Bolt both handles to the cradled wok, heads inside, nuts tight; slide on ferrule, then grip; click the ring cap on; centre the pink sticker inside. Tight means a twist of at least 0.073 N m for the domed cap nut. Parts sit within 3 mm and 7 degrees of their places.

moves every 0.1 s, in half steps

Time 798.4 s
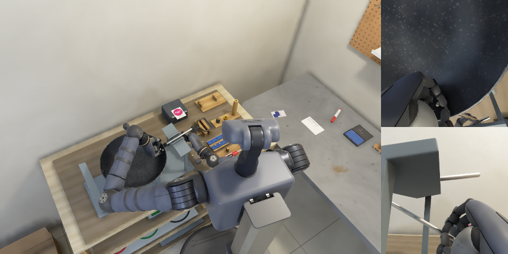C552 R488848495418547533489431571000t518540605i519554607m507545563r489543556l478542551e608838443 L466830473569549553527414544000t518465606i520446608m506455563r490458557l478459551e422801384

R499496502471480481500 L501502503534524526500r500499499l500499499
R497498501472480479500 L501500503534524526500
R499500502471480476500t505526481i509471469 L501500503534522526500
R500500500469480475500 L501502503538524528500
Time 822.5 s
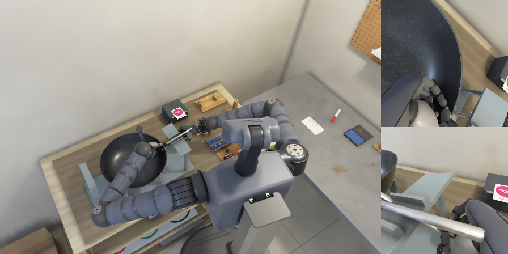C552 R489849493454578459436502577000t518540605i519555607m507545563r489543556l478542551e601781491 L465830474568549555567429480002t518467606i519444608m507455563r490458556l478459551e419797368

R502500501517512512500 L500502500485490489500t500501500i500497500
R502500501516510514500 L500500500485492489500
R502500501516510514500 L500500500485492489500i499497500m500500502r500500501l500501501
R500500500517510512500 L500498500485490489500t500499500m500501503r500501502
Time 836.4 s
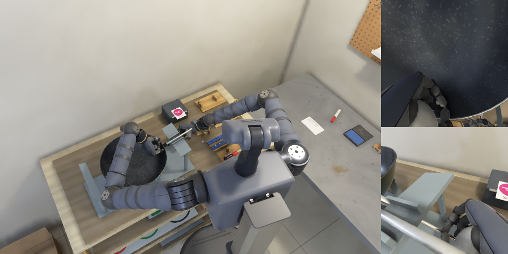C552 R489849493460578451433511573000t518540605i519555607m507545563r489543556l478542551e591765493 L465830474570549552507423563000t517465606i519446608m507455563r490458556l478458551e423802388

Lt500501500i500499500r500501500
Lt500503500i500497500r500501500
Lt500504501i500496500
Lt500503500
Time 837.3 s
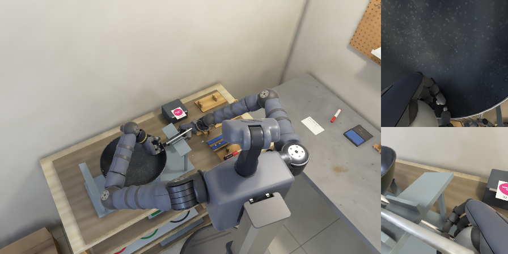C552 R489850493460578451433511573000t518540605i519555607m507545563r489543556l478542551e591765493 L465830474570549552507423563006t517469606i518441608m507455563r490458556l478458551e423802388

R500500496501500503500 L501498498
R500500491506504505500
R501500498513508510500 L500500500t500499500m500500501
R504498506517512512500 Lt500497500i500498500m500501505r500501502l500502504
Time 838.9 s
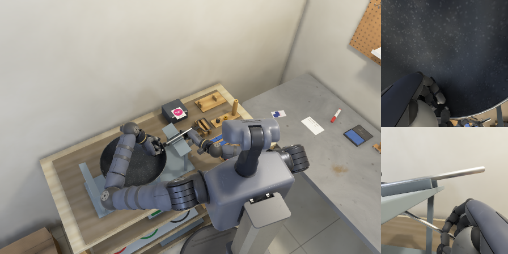C552 R488848495421558519475442578000t518540605i519555607m507545563r489543556l478542551e612831457 L465830473570549552506423563003t517466607i518439608m506457574r490459566l478460559e423803388

R501504498530522522500e473556404
R501504498528520521500e472532441 L502502501
R498500499530520522500e472512479
R498500499530520522500 L503502503
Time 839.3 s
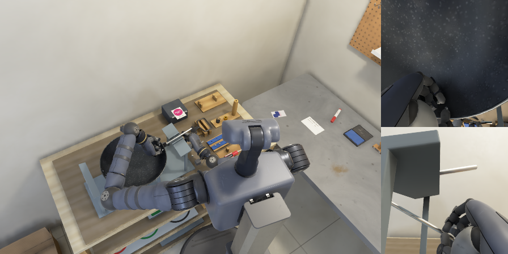C552 R488848496418539542497425566000t518540605i519555607m507545563r489543556l478542551e606839443 L465830474570549552506423563003t517466606i518439608m506457574r490459566l478460559e423803388

R497498497524514520500t505524484
R497498497513506510500
Lt501501500
hold
hold
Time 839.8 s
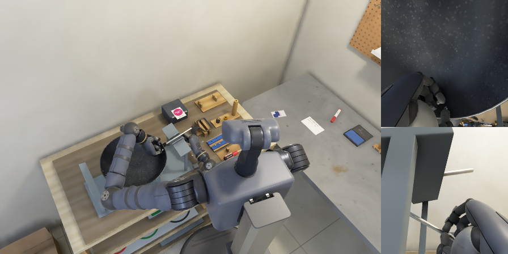C552 R488848496418530548505420559000t518540605i519555607m507545563r489543556l478542551e603839443 L465830474570549552506423563003t518466606i518439607m506457574r490459566l478460559e423803388

Lt500496501i500504501
hold
Lt500501500i500505500
Li500505500
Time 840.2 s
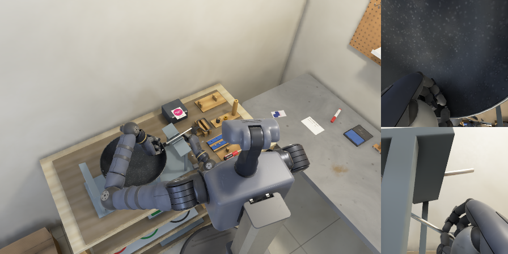C552 R488848496418530548505420559000t518540605i519555607m507545563r489543556l478542551e603839443 L465830474570549552506423563000t517465606i518443608m506457574r490459566l478460559e423803388

Li501505500
Li501505500
Lt500498499i500501499
Lt500495498i500502498m500500498r500500498l501500499
Lt501492497i501504497m500500497r500500497l501500497
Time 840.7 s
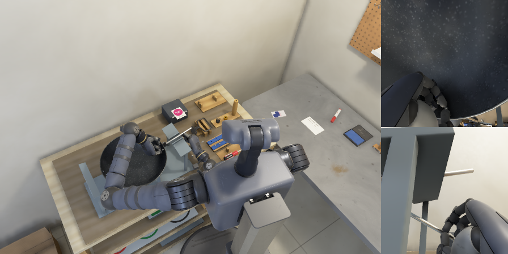C552 R488848496418530548505420559000t518540605i519555607m507545563r489543556l478542551e603839443 L465830474570549552506423563000t518466606i519446607m506457573r490459565l478460559e423803388

hold
Li501506497m500500497r500500497
Lm500500497r500500497l501500498
Lt500494497m500500497l501499498
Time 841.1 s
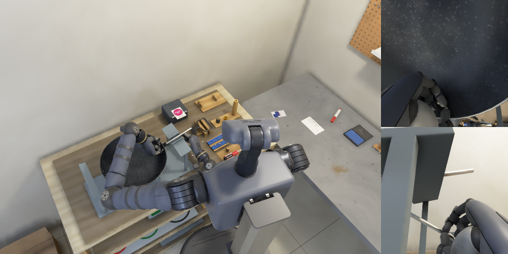C552 R488848496418530548505420559000t518540605i519555607m507545563r489543556l478542551e603839443 L465830474570549552506423563000t518465606i519446608m506456569r490460561l479460556e423803388

Lm500500497r500500497l500500498
Lm500500497l500500498
R502500501495496496500 L504500502506504505500
R501500503483490488500 L502502501521512516500m500500497r500499498l500499498
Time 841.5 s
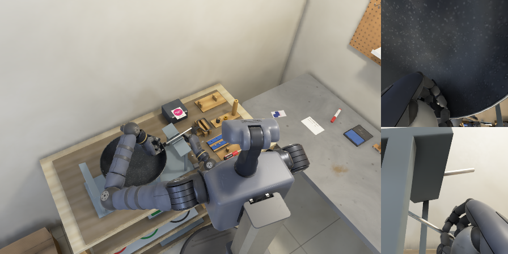C552 R488848496417534545502421562000t518540605i519555607m507545563r489543556l478542551e603839443 L465830474570549553510421560000t517465606i519446608m506456565r490460559l479460553e423803388

R501500503473484481500 L502502501531520523500
R502498501472482479500 L502502501534524526500
R502496501474482480500e522492514 L502502501534524526500m500499499r499499499l500499499
R499496502474480480500 L502502501534522526500
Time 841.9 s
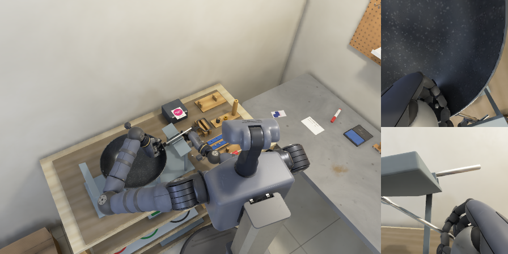C552 R488849495419553526482436575000t518540605i519555607m507545563r489543556l478542551e608838444 L465831474569549553534413535000t518465606i519446608m506456563r490458557l478459551e421801382

R497496501472480479500 L502502501534522526500
R498498499470480478500 L502502501534524526500r500499499
R498502499469480477500 L502502501536524527500
R499502502466478474500 L501502503541526531500
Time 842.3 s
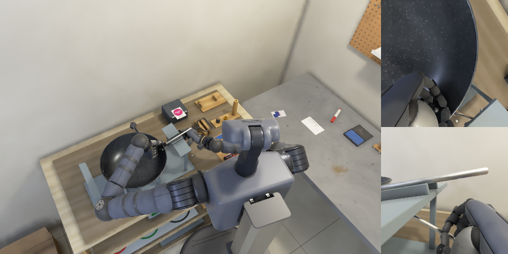C552 R488849495427569501461458582000t518540606i519555607m507545563r489543556l478542551e612825464 L465831474569549554556417504000t518466606i519446607m506455563r490458556l478458551e420799375

R500500500462476472500 L501502503544530533500
R500500500460476471500 L501502503546532534500
R499500502469480475500e474382578 L502500501538526528500
R501496503478486481500 L502500501526518520500
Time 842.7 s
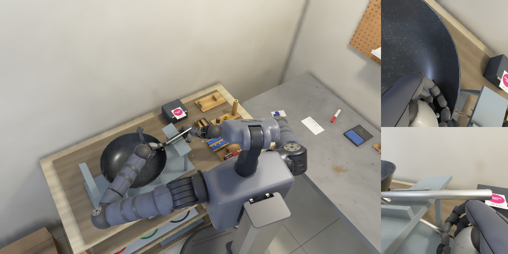C552 R488850494443578473443487581000t518540605i519555607m507545563r489543556l478542551e609801483 L465831474569548554570435469000t518465606i519447607m506455563r490457556l478458551e419796366

R502498501481488485500 L502500501521514516500
R502498501482488487500 L502500501521512516500
R500500500483488488500 L502500501521512516500
R500500500484488486500 L501500503519512515500
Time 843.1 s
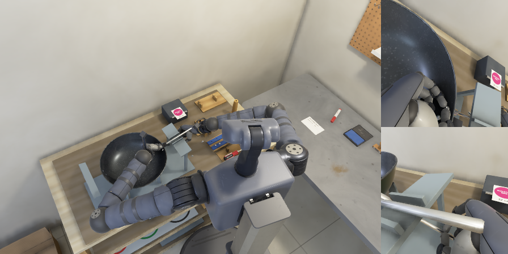C552 R489850493454578458435503576000t518540606i519555607m507545563r489543556l478542551e603785490 L465831474568548555573450453000t518465606i519447607m506455563r490457556l478458551e419795362

R499500502484490486500e451412517 L501500503519512515500
R500498504 L502500501513508510500
R501498503495500498500
Li500504499
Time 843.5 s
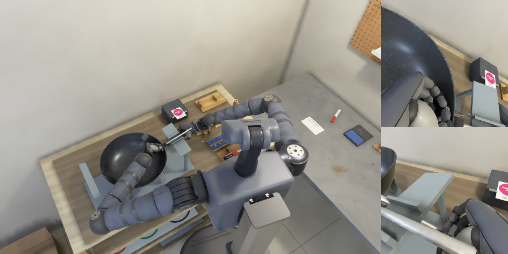C552 R489849493459577452433510573000t518540606i519555607m507545563r489543556l478542551e596773493 L464831474568548555573458446000t518465607i519447606m506455563r490457556l478458551e419794360

hold
L502500501497498497500t499495497i500503499
L502500501476484480500t500498499i500501500e496500523
L502500501450466460500t500501500i500499500
